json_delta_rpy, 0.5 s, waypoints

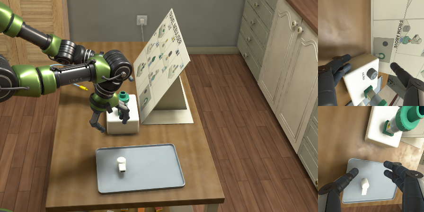R 505 -249 122, 30 6 -95, 94 -17 28, 57, tips 0 -38 145, 12 37 146, -12 37 147. L 667 -41 97, 47 -45 -76, 60 -46 65, 90, tips 0 54 146, 12 -54 146, -12 -53 146. Base. Camera -55 -1148 980, 52 62 -59, 79 -61 6

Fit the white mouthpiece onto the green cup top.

{"right": {"position": {"x": -24.3, "y": -41.2, "z": -18.7}, "rotation": {"roll": -12.9, "pitch": -0.6, "yaw": 43.2}, "grip": 0.45, "thumb": {"thumb_x": 0.0, "thumb_y": 0.4, "thumb_z": 0.1}, "index": {"index_x": 0.0, "index_y": -0.6, "index_z": 0.3}, "middle": {"middle_x": 0.0, "middle_y": -0.4, "middle_z": 0.0}}, "left": {"position": {"x": 0.1, "y": 0.1, "z": -0.1}, "grip": 0.71, "thumb": {"thumb_x": 0.0, "thumb_y": -0.3, "thumb_z": -0.7}, "index": {"index_x": 0.0, "index_y": 0.1, "index_z": 0.1}, "middle": {"middle_x": 0.0, "middle_y": -0.1, "middle_z": 0.0}}}
